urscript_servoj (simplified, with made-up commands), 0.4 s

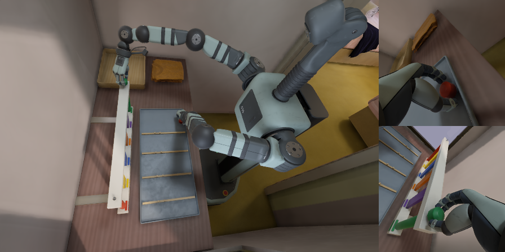R joints 108 22 31 34 0 -70 -81, 664 -248 1065, 0 0 -100, 37 93 0, 23, tips 13 21 104, 20 56 105, 5 57 105, -9 36 47. L joints 88 -14 49 88 15 16 -68, 348 -191 803, 0 0 -100, -25 97 -1, 45, tips 13 -11 105, 20 -68 106, 5 -68 105, -9 -34 56. Torso joints 778. Base. Camera 546 391 1727, -22 -49 -84, -98 11 19
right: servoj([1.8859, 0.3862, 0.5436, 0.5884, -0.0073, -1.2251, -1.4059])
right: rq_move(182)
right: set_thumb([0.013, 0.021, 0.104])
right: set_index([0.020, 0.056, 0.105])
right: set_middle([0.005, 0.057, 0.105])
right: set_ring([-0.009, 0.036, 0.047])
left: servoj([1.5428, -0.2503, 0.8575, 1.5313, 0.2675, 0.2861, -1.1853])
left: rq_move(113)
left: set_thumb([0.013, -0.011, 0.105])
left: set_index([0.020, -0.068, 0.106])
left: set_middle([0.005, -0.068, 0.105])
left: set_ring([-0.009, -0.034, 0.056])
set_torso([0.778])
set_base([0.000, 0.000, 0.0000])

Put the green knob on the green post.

right: servoj([1.8876, 0.3843, 0.5440, 0.5950, -0.0075, -1.2176, -1.4034])
right: rq_move(228)
right: set_thumb([0.016, 0.047, 0.095])
right: set_index([0.018, 0.043, 0.101])
right: set_middle([0.005, 0.046, 0.100])
left: servoj([1.5428, -0.2500, 0.8575, 1.5322, 0.2672, 0.2867, -1.1854])
left: rq_move(112)
left: set_thumb([0.013, -0.010, 0.105])
left: set_middle([0.005, -0.069, 0.105])
left: set_ring([-0.008, -0.034, 0.055])
